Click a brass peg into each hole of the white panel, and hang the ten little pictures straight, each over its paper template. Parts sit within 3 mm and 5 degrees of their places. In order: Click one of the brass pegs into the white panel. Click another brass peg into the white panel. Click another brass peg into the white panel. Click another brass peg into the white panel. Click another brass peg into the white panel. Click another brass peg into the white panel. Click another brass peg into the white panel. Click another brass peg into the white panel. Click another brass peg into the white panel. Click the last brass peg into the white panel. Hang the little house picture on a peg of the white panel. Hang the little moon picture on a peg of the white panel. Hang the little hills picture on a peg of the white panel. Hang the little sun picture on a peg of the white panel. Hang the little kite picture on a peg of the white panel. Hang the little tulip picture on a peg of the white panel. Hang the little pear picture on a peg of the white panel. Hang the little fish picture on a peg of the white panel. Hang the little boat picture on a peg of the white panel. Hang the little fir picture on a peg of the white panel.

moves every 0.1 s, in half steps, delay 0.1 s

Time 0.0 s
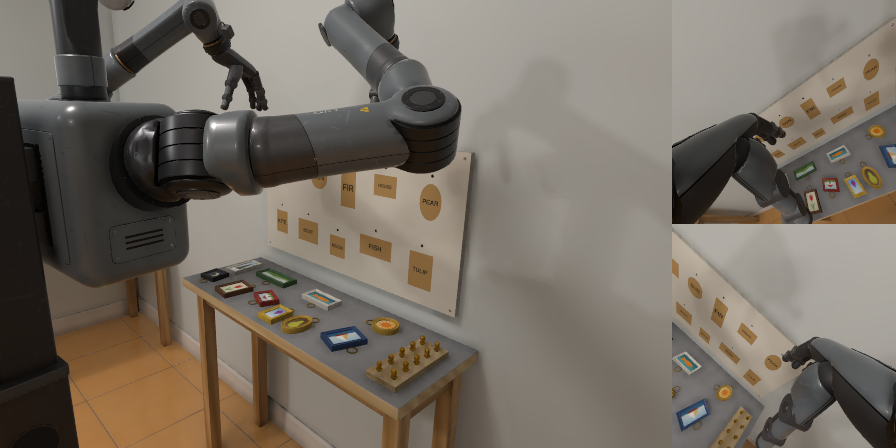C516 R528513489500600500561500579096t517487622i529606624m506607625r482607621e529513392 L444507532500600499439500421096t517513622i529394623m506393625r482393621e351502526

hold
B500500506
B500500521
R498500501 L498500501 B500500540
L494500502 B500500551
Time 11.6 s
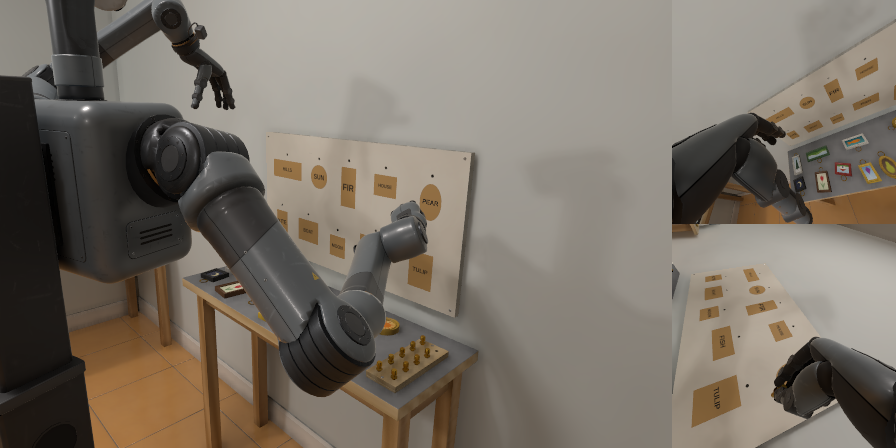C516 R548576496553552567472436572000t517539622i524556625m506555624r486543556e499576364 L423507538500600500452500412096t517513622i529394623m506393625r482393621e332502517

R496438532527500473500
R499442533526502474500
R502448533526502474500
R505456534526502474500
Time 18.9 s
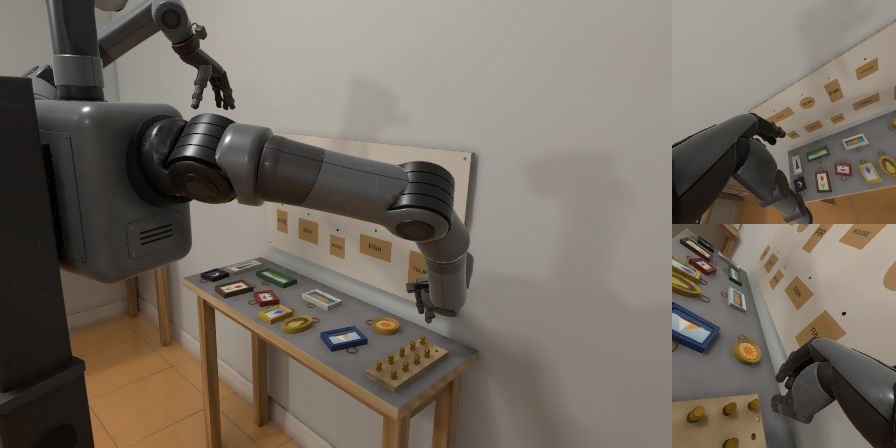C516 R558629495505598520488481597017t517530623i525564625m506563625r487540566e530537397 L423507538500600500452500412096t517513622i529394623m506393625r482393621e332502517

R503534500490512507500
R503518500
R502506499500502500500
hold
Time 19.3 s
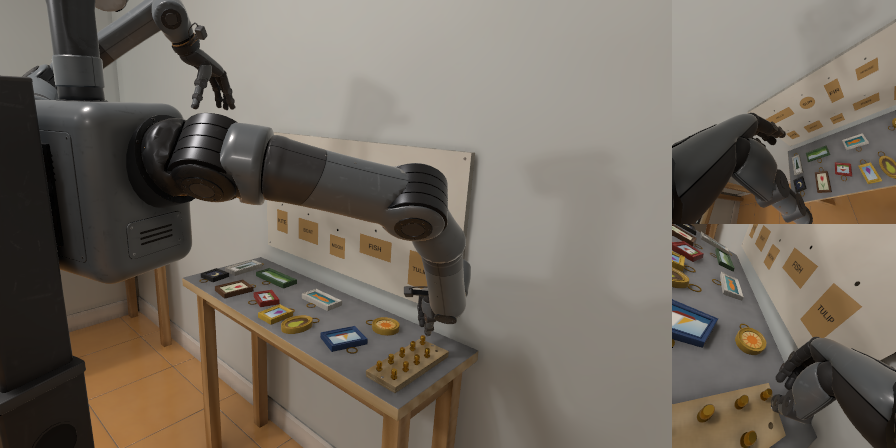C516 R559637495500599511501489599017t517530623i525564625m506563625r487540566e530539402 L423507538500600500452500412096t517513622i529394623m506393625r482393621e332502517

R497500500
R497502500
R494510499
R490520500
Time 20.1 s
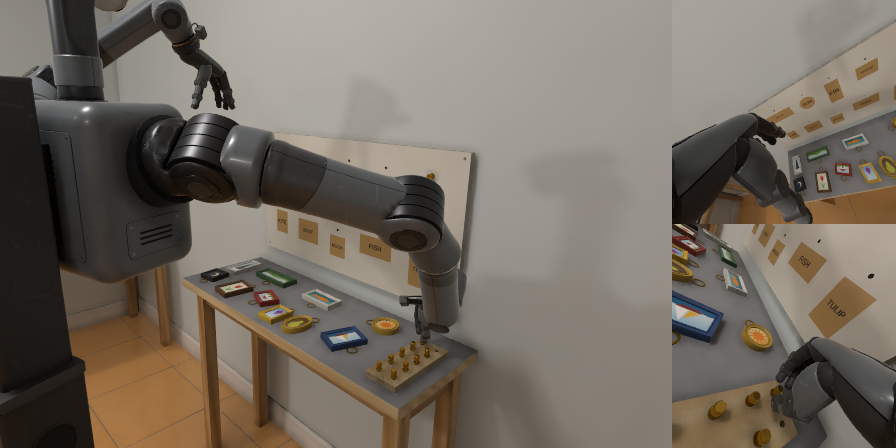C516 R556643494500599511501489599017t517530623i525564625m506563625r487540566e529544402 L423507538500600500452500412096t517513622i529394623m506393625r482393621e332502517

R497514500
hold
hold
hold
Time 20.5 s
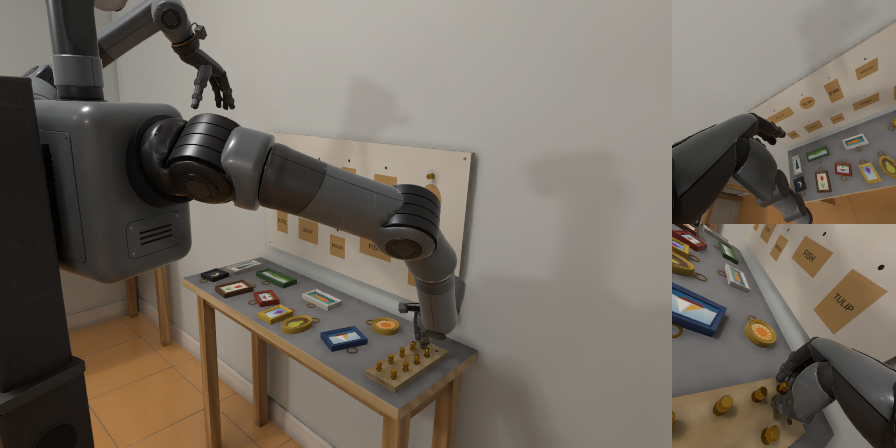C516 R556646494500599511501489599017t517530623i525564625m506563625r487540566e528547403 L423507538500600500452500412096t517513622i529394623m506393625r482393621e332502517

R500494500t500499501
R500486500t500500501i500497500m500497500
R500486500t500504500i500495500m500495500
Rt500505500i500495500m500495500
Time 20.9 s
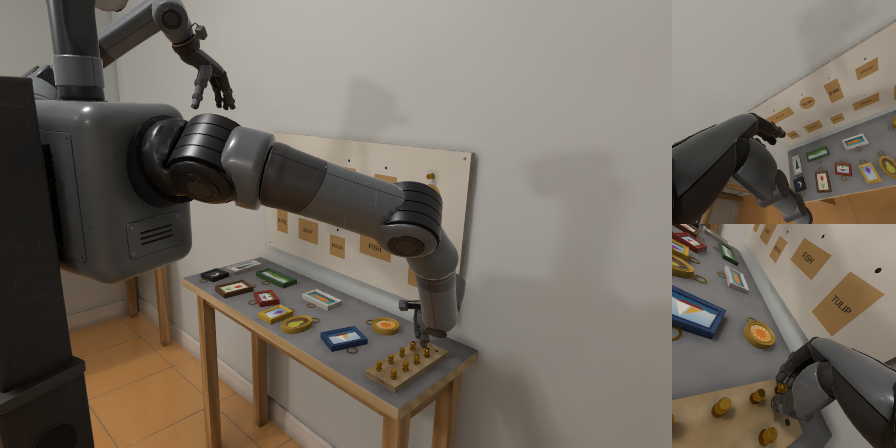C516 R556645495500599511501489599016t517530624i525563625m506562625r487540566e528545403 L423507538500600499452500412096t517513622i529394623m506393625r482393621e332502517

Rt500505500i499495500m500495500
Rt500504500i499494500m500495500
Rt500505500i499494500m500499500
Rt501509497i500496498m500496498
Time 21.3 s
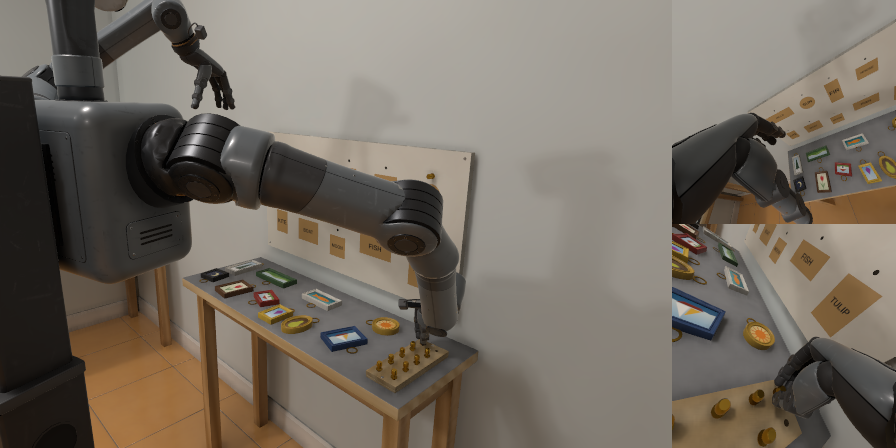C516 R556644495500599511501489599006t516534624i524557625m506557625r487540566e528545402 L423507538500600500452500412096t517513622i529394623m506393625r482393621e332502517

Rt503526489i499488494m500488493r500501498
Rt505532484i499484492m500484491r500500497
Rt504529486r500500497
Rt504529486i499482492m500484491r500500497
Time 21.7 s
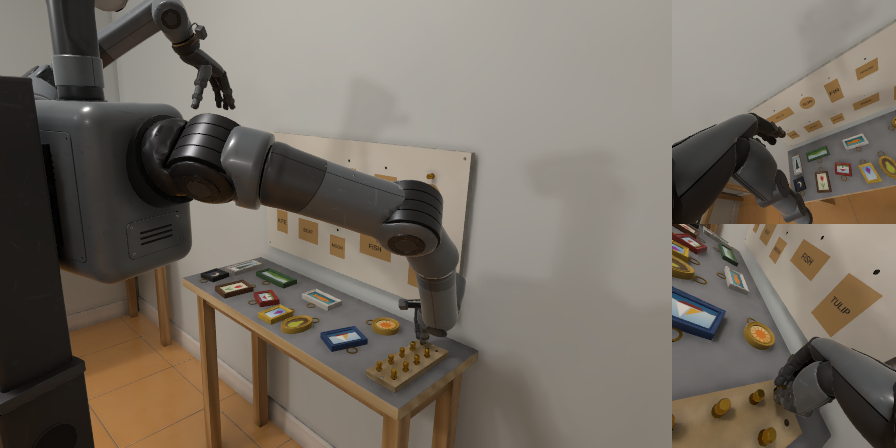C516 R556644494500599511501489599001t517539623i524557625m506556624r487540564e528545402 L423507538500600500452500412096t517513622i529394623m506393625r482393621e332502517

Rm500483491r500500497
Rt505530485r500500497
Rt505531484i498481492r500500497
Ri498481491m500482490
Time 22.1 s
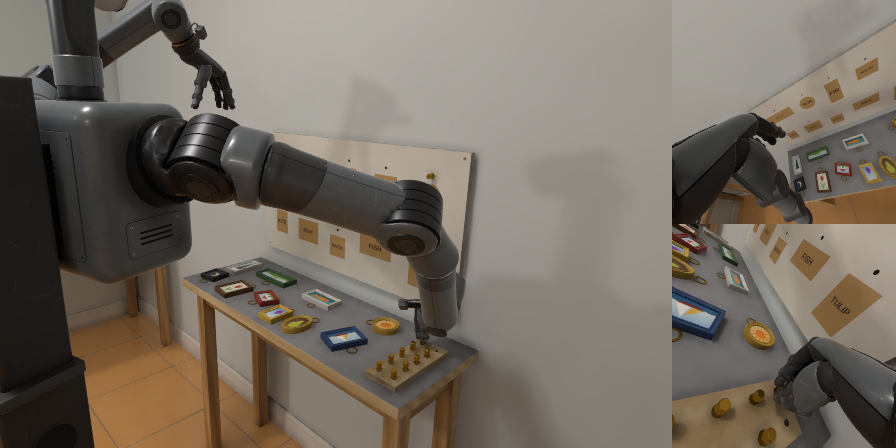C516 R556644494500599511501489599001t516539623i524556625m506556624r487540561e528545402 L423507538500600500452500412096t517513622i529394623m506393625r482393621e332502517

R500496500t505533483i498480491r500501497
R500482500t505533482
R499466498t506534481i498479490m500481489
R496456495500502497500t506535481r500501499
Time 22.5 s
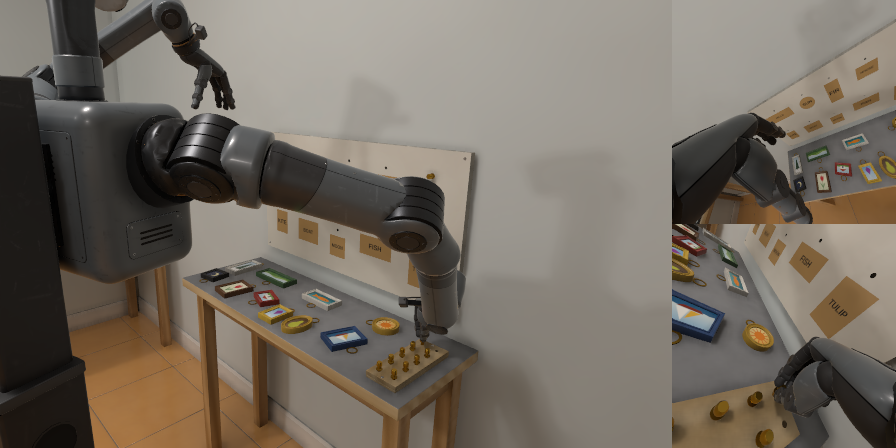C516 R556642494500599511501489599001t516539623i524556625m506556624r487541557e529544402 L423507538500600500452500412096t517513622i529394623m506393625r482393621e332502517

R489454491503500498500m500480489
R481456487511498492500t506536480i498478489m500480488r500501499
R474458484518498484500t507537479i498477489m500479488
R473462487520498480500t507538477i498477488m500479487
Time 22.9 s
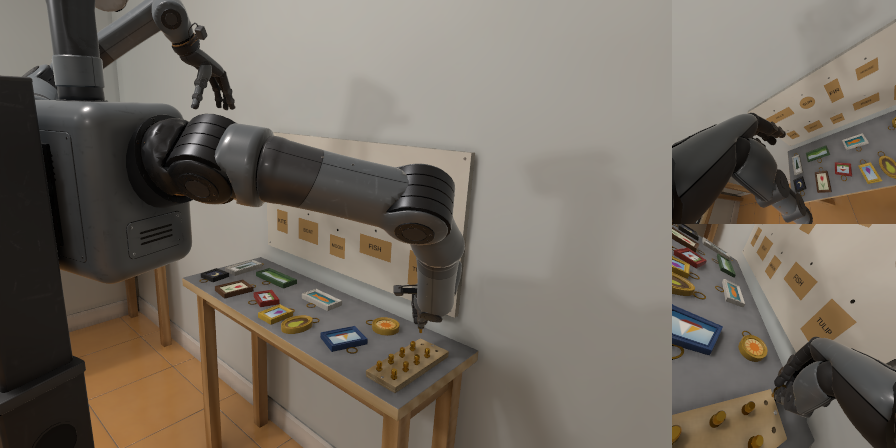C516 R553632493505598517500483599000t516539623i524556625m506556624r486542556e530538394 L423507538500600499452500412096t517513622i529394623m506393625r482393621e332502517

R475464493522498479500
R479466498525498480500
R482466499526498478500
R483466500527500476500
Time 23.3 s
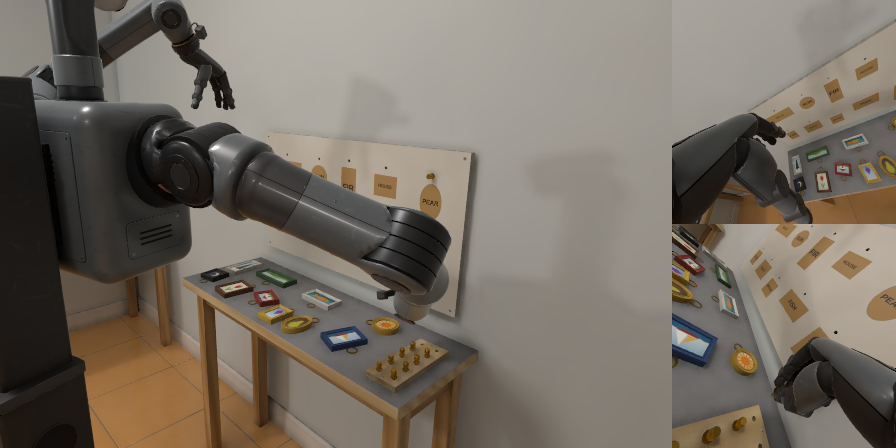C516 R548624492519592534495467594000t516539622i524556625m506556624r486543556e524549377 L423507538500600499452500412096t517513622i529394623m506393625r482393621e332502517

R484466505528500474500
R483468507528500474500
R485470511526500474500
R486470515526500474500
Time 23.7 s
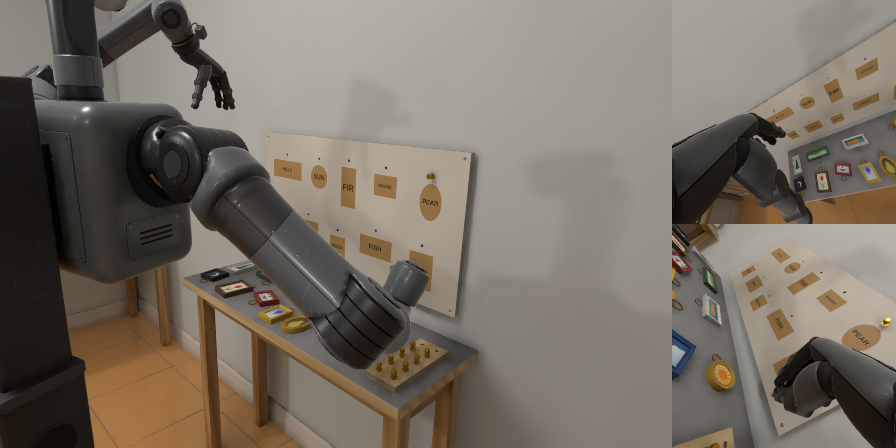C516 R545615494536578551487450586000t516539622i524556625m506556624r486543556e509568368 L423507538500600499452500412096t517513622i529394623m506393625r482393621e332502517

R489472518527500476500
R490474520527500476500
R491474521526500474500
R493474525526500474500
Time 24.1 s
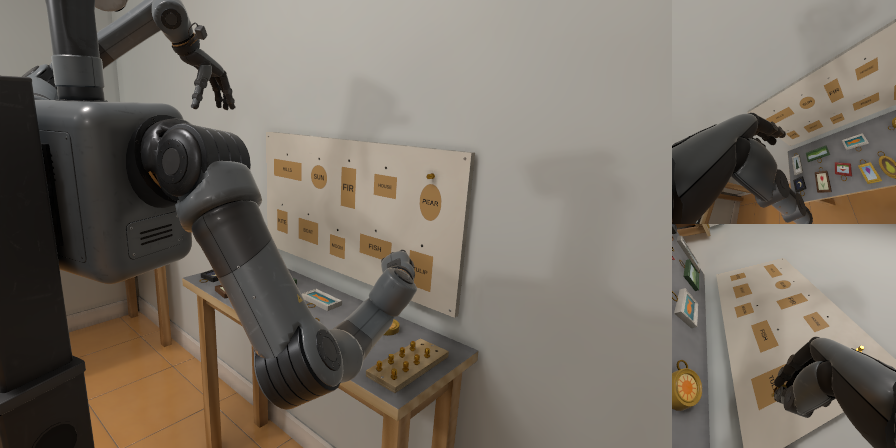C516 R544608499549558565476438574000t516539622i524556625m506556624r486543556e491585371 L423507538500600500452500412096t517513622i529394623m506393625r482393621e332502517

R496478528526500474500
R498480528526500474500
R501482529526502474500
R504484529526502474500
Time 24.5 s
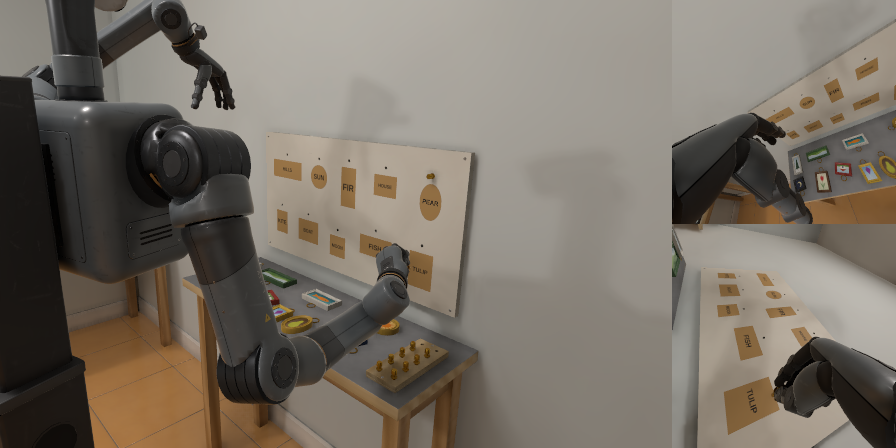C516 R544602505559534574462431562000t516539622i524556625m506556624r486543556e476595383 L423507538500600500452500412096t517513622i529394623m506393625r482393621e332502517

R507486530526502474500
R510488530526502474500
R512492531524502475500
R517494530519502479500
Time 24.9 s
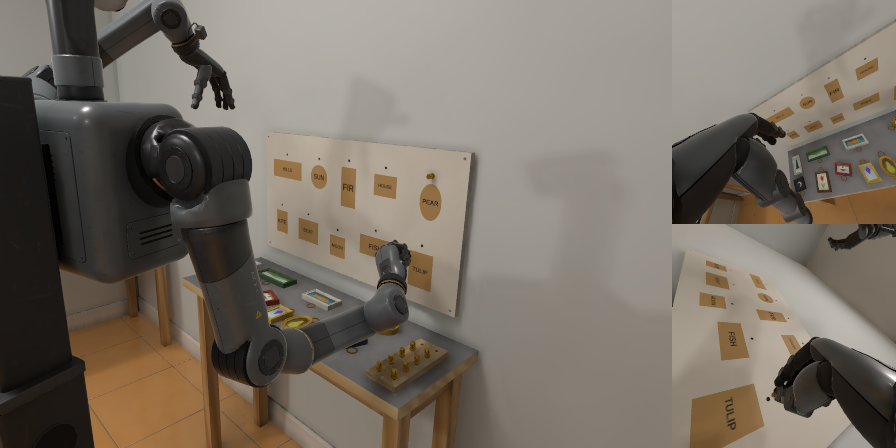C516 R545598512564507577449429548000t516539622i524556625m506556624r486543556e470598398 L423507538500600500452500412096t517513622i529394623m506393625r482393621e332502517

R521496529514502485500
R519496523509502491500t507537479i498476488m500478487
hold
R503498500
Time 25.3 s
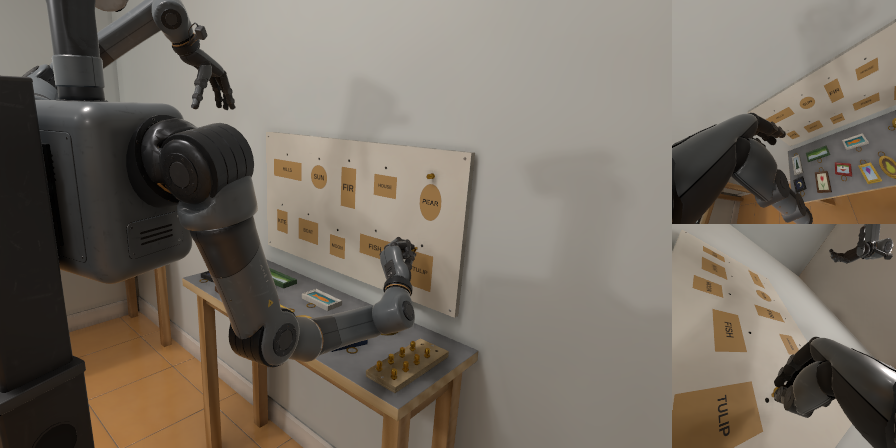C516 R549597517565493576442430542000t516539622i524556625m506556624r486543556e474596409 L423507538500600500452500412096t517513622i529394623m506393625r482393621e332502517

hold
hold
R513504511505498494500
R524504522512496489500
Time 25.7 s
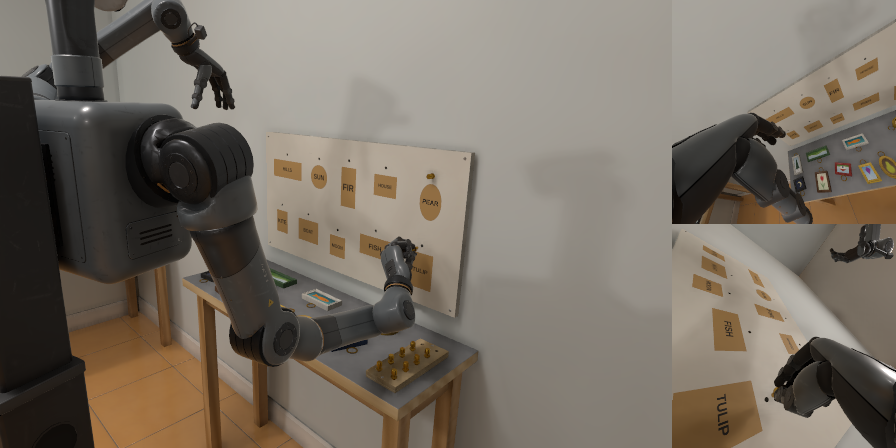C516 R549597517564492576442430542000t517539622i524556625m506556624r486543556e474596410 L423507538500600500452500412096t517513622i529394623m506393625r482393621e332502517

R525502524
R520500517
R510498510
hold
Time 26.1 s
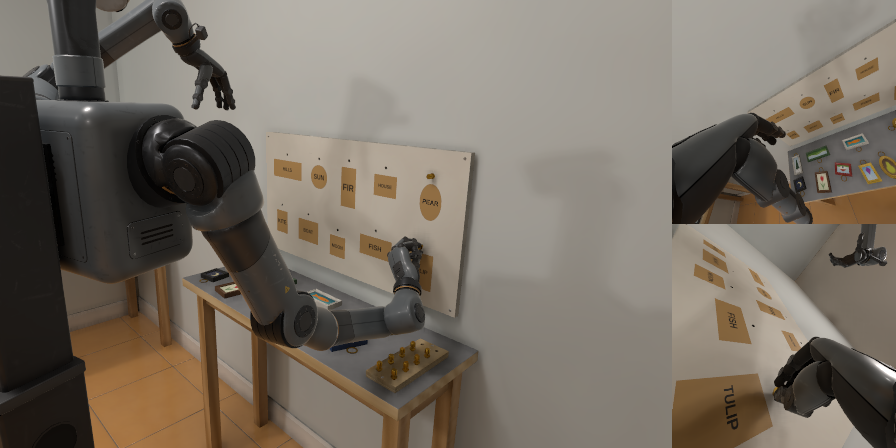C516 R554597522563486577438431538000t517539622i524556625m506556624r486543556e481592417 L423507538500600499452500412096t517513622i529394623m506393625r482393621e332502517

hold
hold
R508502507
R513502511
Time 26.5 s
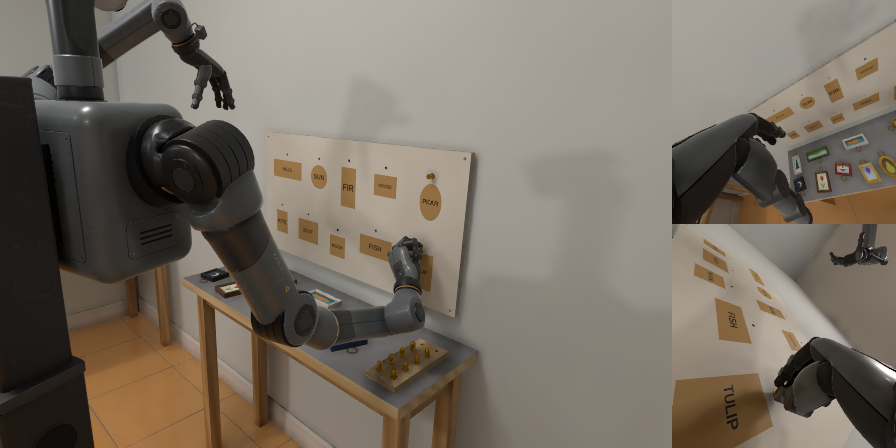C516 R554597522563486577438431538000t517539622i524556625m506555624r486543556e481592418 L423507538500600500452500412096t517513622i529394623m506393625r482393621e332502517

R522502516
R530504525500502500500
R529504523t507538477i498477489m500480488
hold
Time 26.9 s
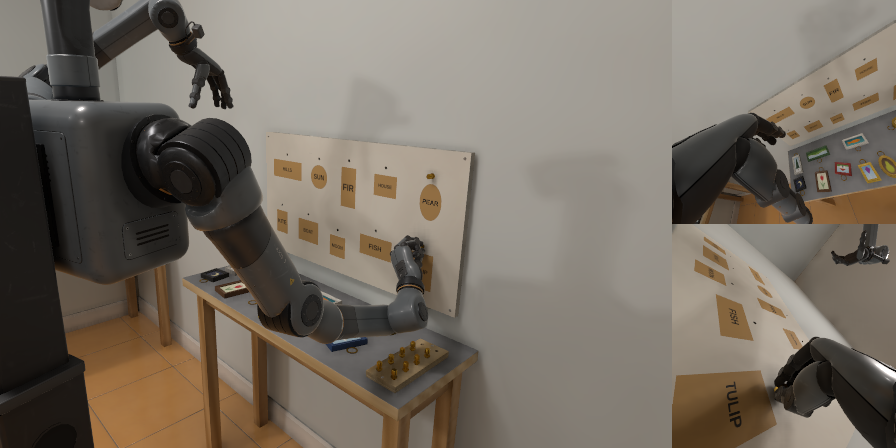C516 R556597524562484577438431537000t516540622i524556625m506555624r486543556e484590421 L422507537501600500452500412096t517513622i529394623m506393625r482393621e332502517

hold
hold
R510504507500500500500t503520491i499487495m500489494
R500502500t500499500i500499500m500499500
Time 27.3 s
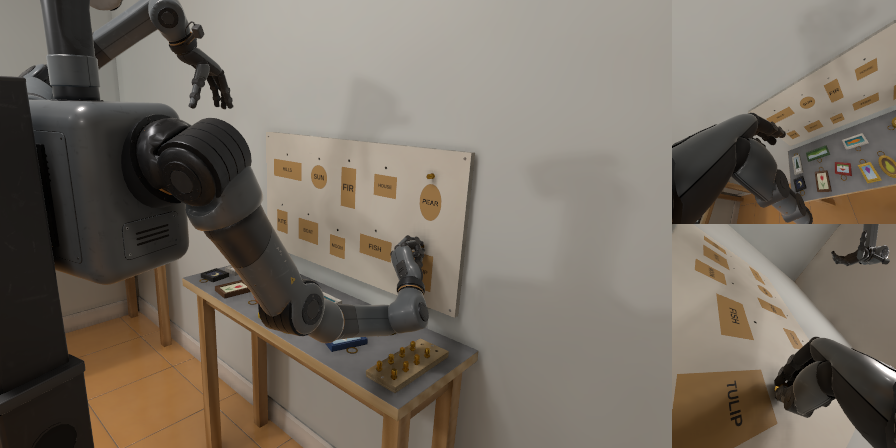C516 R556597524562484577437431537000t517541621i524557625m506556624r486543556e485589422 L422507537501600500452500412096t517513622i529394623m506393625r482393621e332502517

R500500500t500499500i500500499m500500499
Rt500498500i500501500m500500499
Rt500498500i500501500m500501500
R500502500t500498500i500502500m500502500
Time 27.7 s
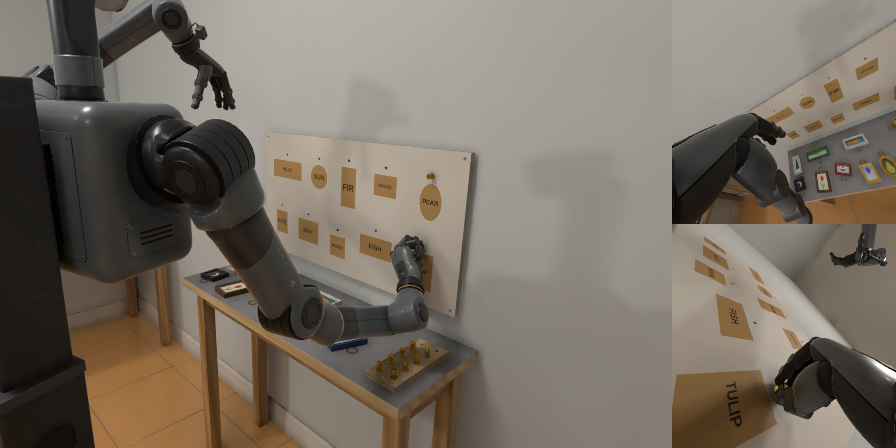C516 R556597524562484577437431537004t517538622i525560625m506558624r486543556e484590420 L423507538500600500452500412096t517513622i529394623m506393625r482393621e332502517

Rt500490501i501508499m500509500r500499504
R495502496t500486501i501514498m500515499r500499505
R482500486i501513498m500515499r500499505
R472500471t500499501i500500501m500502500r500499507
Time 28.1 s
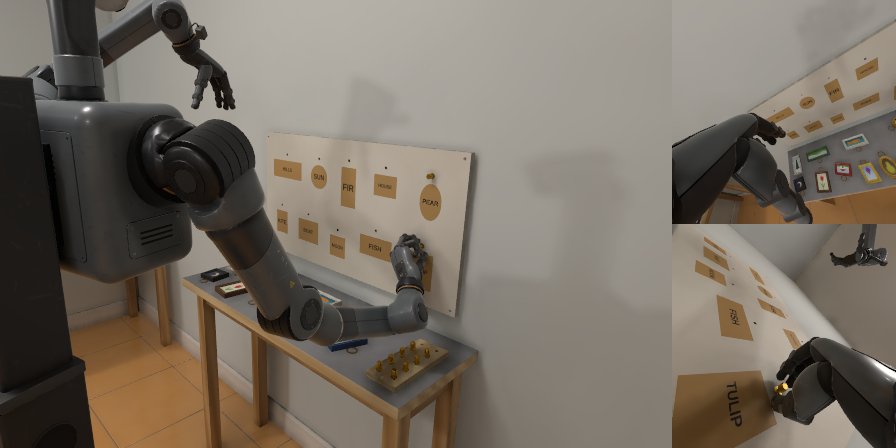C516 R555597523562485577438431537026t517527623i526570624m506570624r487541560e483591420 L424507538500600499452500412096t517513622i529394623m506393625r482393621e332502517

R466500460495500506500t501513498i499491500m500491499r500499505
R464502454488498511500t500503501i500501501m500500501r500499504e463524423
R473504456483496517500t500501501i500499500m500498501
R485508462478496524500t500497501i500496500m500497501
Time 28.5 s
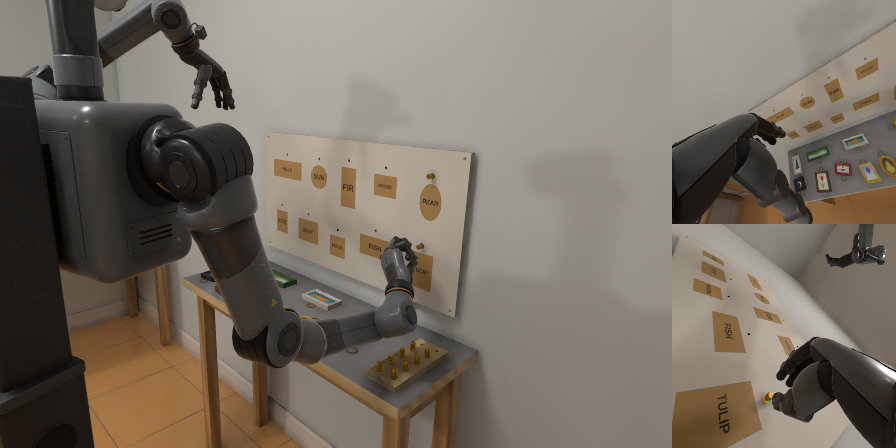C516 R549597516563491577441430540018t517533623i525567624m506567624r487540566e476596408 L423507538500600499452500412096t517513622i529394623m506393625r482393621e332502517

R491510467474498526500i500495500m500495500
R495512466474498526500t501505498m500498499
R498514464476498525500t502519494i499492498m500492497r500501498
R504516465476498525500t500499500i500498500m500499500r500501500
